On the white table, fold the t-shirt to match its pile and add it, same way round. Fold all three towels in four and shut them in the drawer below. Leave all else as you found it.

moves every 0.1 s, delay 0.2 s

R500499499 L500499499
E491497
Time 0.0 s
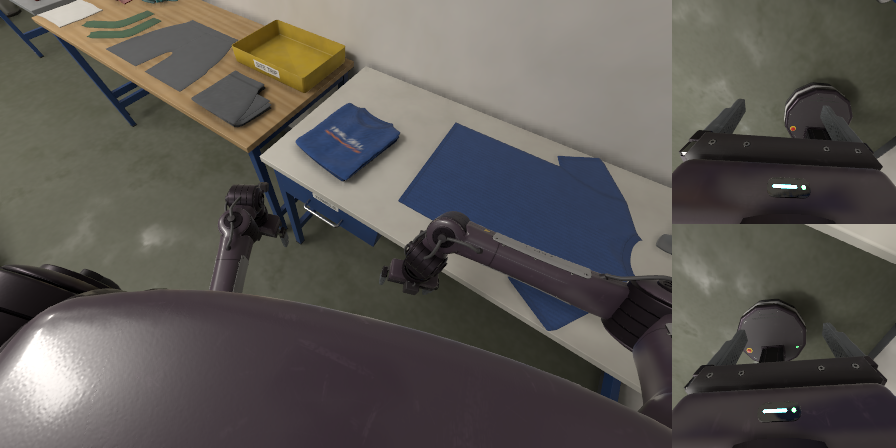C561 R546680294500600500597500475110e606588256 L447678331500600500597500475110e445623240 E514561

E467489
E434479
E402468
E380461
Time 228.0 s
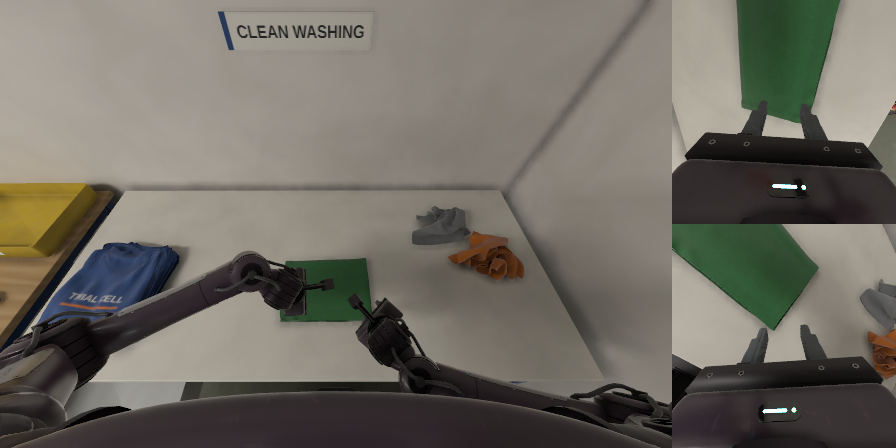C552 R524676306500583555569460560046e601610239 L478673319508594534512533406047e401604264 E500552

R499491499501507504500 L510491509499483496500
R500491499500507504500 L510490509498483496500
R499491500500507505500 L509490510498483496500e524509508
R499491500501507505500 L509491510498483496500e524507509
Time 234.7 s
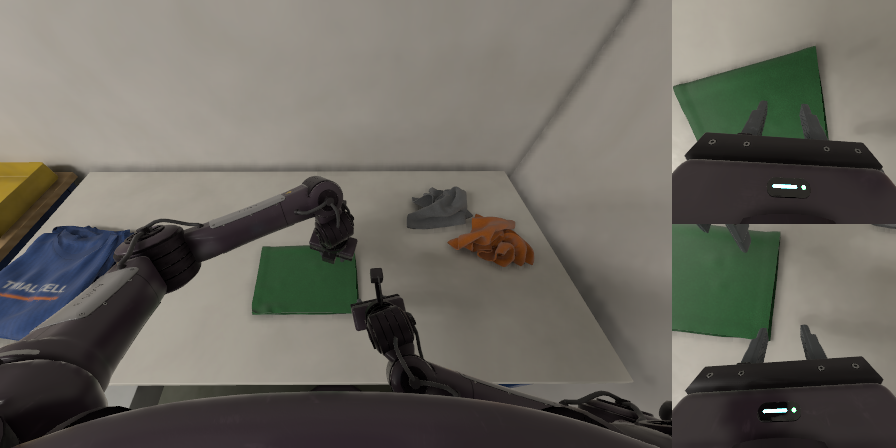C552 R519663308496583556599495514046e594615234 L500662343496596526597511477047e435588296 E500552

R485509501498507509500 L516512518501489502500
R485509501499507509500 L516511518501489502500
R486509501499506509500 L515511516501490501500
R491509500499504506500 L509511509501494500500
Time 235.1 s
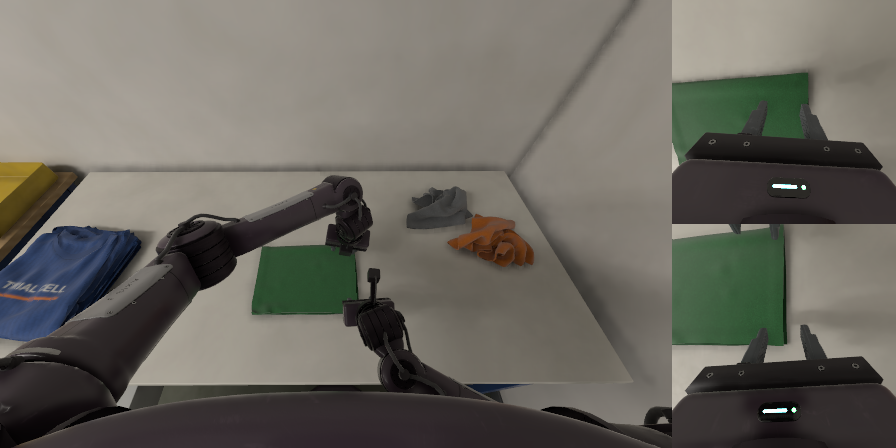C552 R514667309492583555600507504046e586619225 L507667350489596526599513492047e452586297 E500552

R497509499 L502510502501498500500
R498509499 L499510499
R498509499 L499511499
R499509499 L499511499
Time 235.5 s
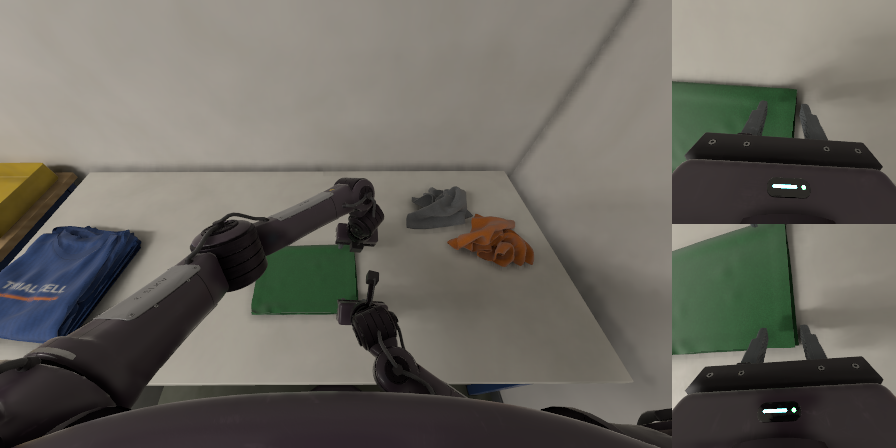C552 R511671310489583554599514499046e582621221 L510672354486596525599514500047e459586295 E500552

R500509499 L499509499
L500505499
R499501499500500500494 L499501499501500500495
R498501499500500501500 L498501499500500501500
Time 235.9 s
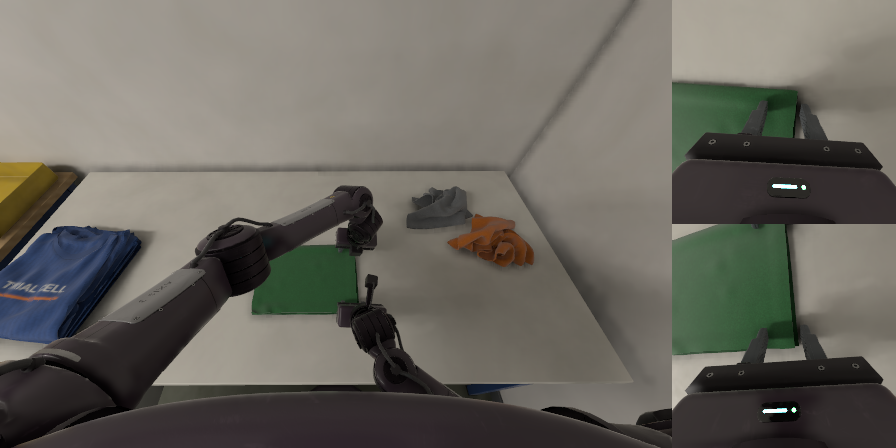C552 R511675310489583554599514499046e581621220 L510676354487596526599514500047e460587295 E500552

R497501499500500502490 L496501499500500502490
R495501499500499503500 L495501498500500503500
R494501499500499503490 L494501498500500503484
R494501500500500503490 L493501499500500503500
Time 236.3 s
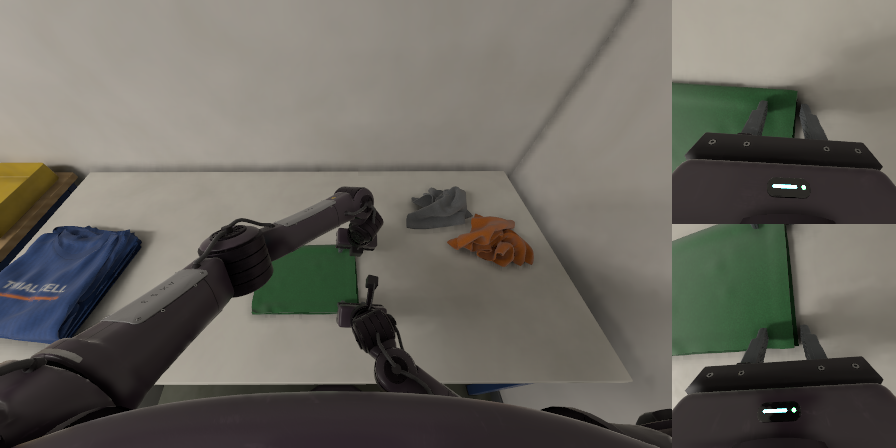C552 R511675310487583555599516499046e581621219 L510676355485595526599516500043e461587295 E500552

R493501500500500503490 L493501500500500503492
R492501500500499503490 L492501500500500503500
R492502499500499504490 L493500500500500503495
R493502500500500504500 L493501500500500504500
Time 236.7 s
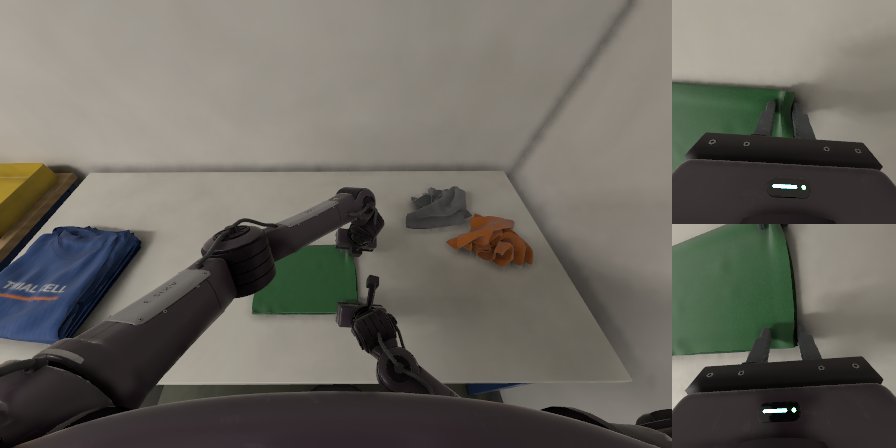C552 R509675310484582555598520499037e580621218 L508676355481595526598520499024e462586295 E500552

R494501500500500503490 L494500499500500503490
R492501500500499502490 L493500499500500502490
R490501500500499502490 L493500499500500500494
R494500500500500501491 L494500499500499500494
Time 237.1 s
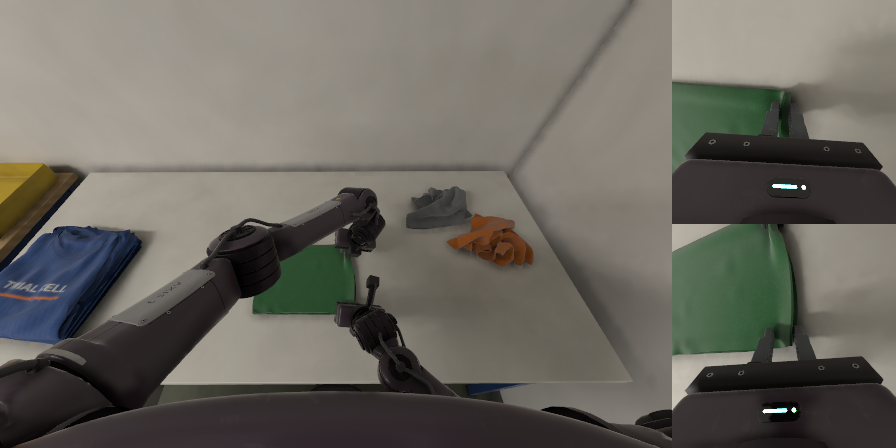C552 R507675310481582554597523499020e579621216 L506676355477594526597524499012e464586294 E500552

R497500499500500500491 L497500499500500500494
R499500499500500500495
R500500499500500500495 L500500498500500499495
L500501499500500499495
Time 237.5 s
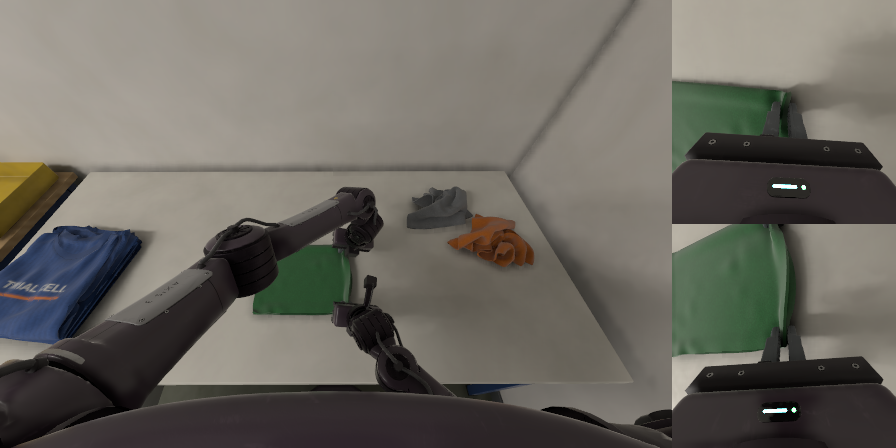C552 R506675310480581554597524499008e578621216 L505676355476594526597525500010e463586294 E500552

L500502499500500499495
hold
hold
R496493499500500496500 L497494499500500496500
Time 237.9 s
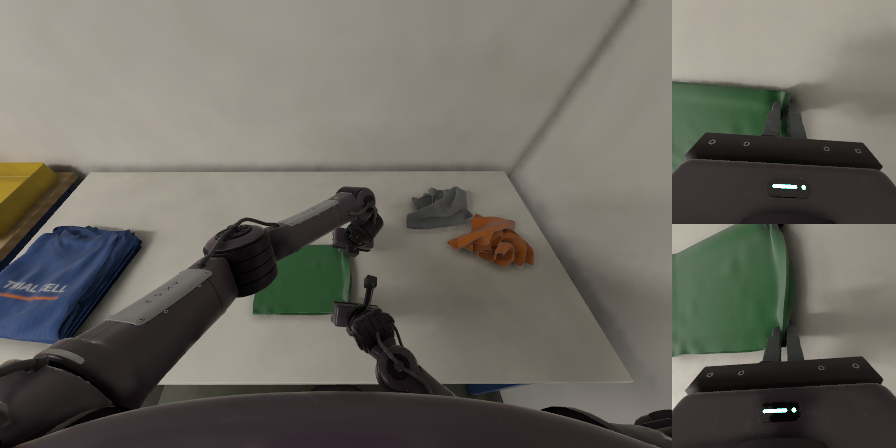C552 R506675310480581555597524500007e578621216 L505676355476593526597525500009e463586295 E500552

R493485499500500494500 L494486499500500493500
R491481500500500493500 L491482499499500492500
R490481499500500492500 L491480499500500493500e472497506
R491480499500500492500 L492479499500500493500e473495505
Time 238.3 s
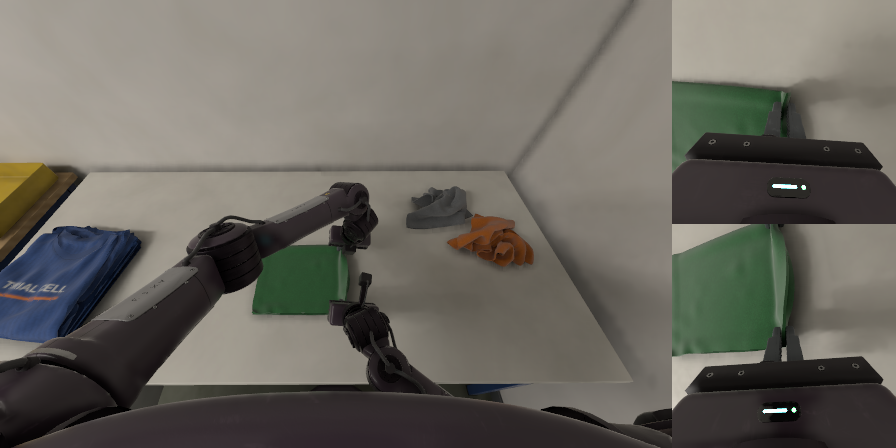C552 R504670310485583555598518500006e578622223 L503671354483595526598517500008e453587296 E500552

R492482498500500493500 L492481498500500494500
R495489498 L495488498500500496500
hold
hold
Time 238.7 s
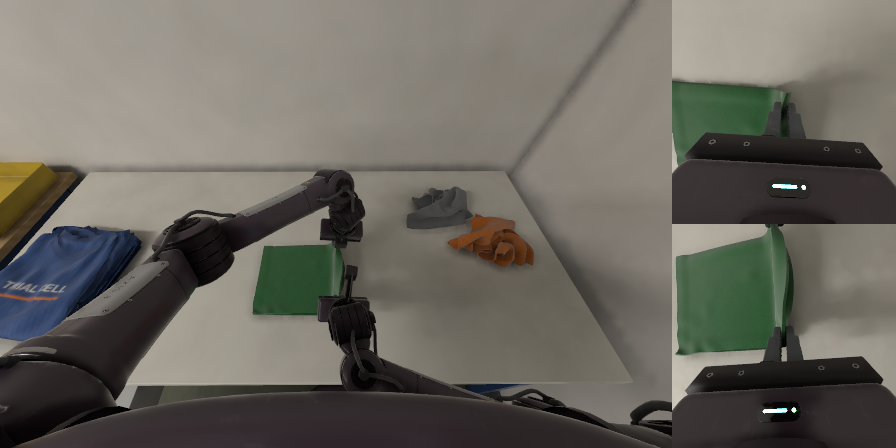C552 R501663310493584554600509500006e577622241 L500664354491596526600509500008e443585297 E500552

hold
hold
hold
R500499500
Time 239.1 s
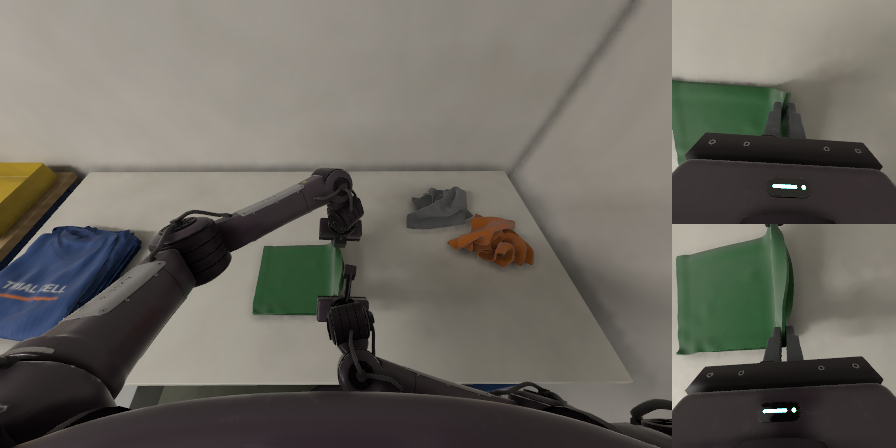C552 R501663310493584554600509500006e577622241 L500664354491596526600509500008e443586298 E500552

hold
L500499499
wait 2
R493494499500500497500e494496530 L493493499500500497500
R486488498500500495500e487486565 L487488499500500495500
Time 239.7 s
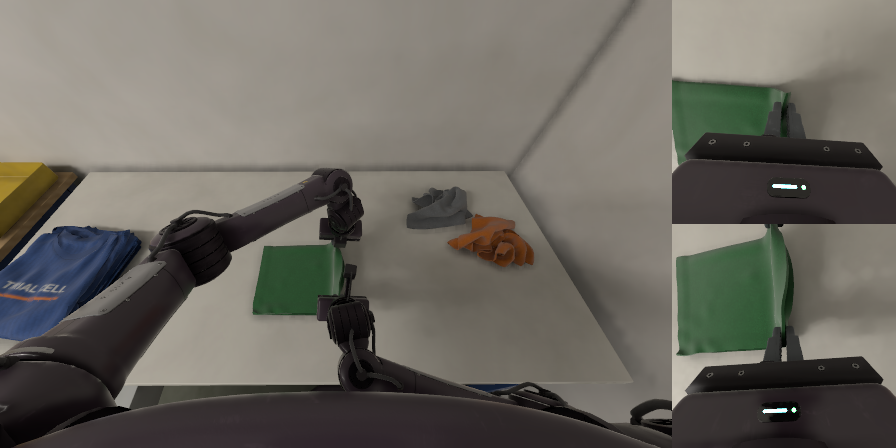C552 R501663310493584554600509500006e577622241 L500664354491596526600509500008e443586298 E500552

R483486499500500494500e483473581 L484487500500500494500
R484487500500500494500e482464576 L485487499500500494500
R486486500500500493500e481464560 L486486498500500494500
R487485498499500493500e481472539 L486486498500500494500
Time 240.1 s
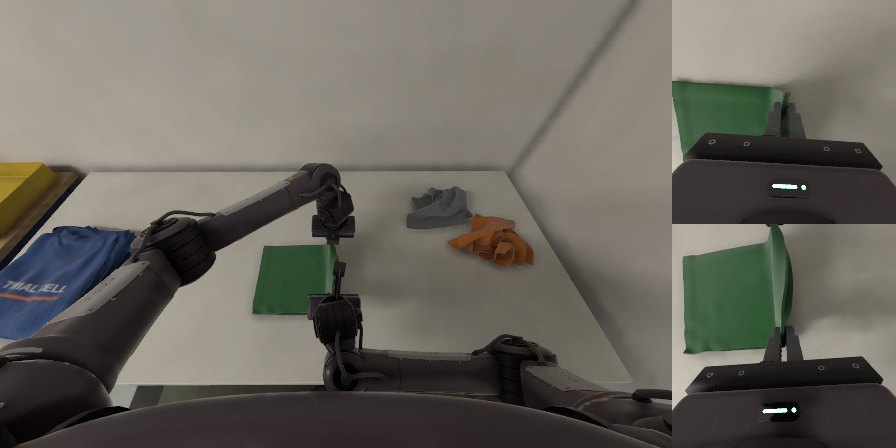C552 R496659310498584555600503500006e571611272 L495659354498597526600502500008e433586297 E500552

R490488497499500495500e486485519 L490488498500500495500
hold
R500498498
hold
